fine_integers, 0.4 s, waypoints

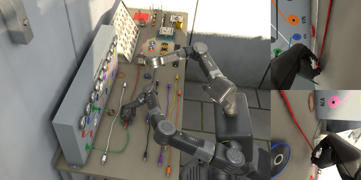R 630 -513 33, 3 -76 -64, 100 -1 5, 3, tips 14 34 124, 16 59 125, 7 44 64, -10 42 58, -22 41 52. L 631 7 11, 6 77 -64, -100 3 -5, 9, tips 13 -30 124, 15 -64 126, 6 -43 74, -10 -40 66, -21 -39 59. Base. Camera 429 893 1182, 12 -70 -71, -99 -16 0
63007,-51332,3258,17149,16654,-7462,288,1372,3367,12381,1579,5909,12517,678,4400,6441,-978,4211,5761,-2190,4112,5218,63131,661,1096,-16771,16833,7321,860,1278,-3017,12383,1512,-6420,12573,642,-4332,7394,-966,-4023,6602,-2142,-3915,5924,0,0,0

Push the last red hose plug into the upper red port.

63014,-51328,3278,17149,16655,-7461,0,1447,4056,12188,1665,5327,12332,669,4397,6425,-992,4143,5747,-2161,4114,5208,63100,738,1076,-16785,16832,7324,0,1485,-3601,12439,1631,-5521,12555,637,-4331,7402,-969,-4022,6614,-2096,-3953,5848,-6,5,1
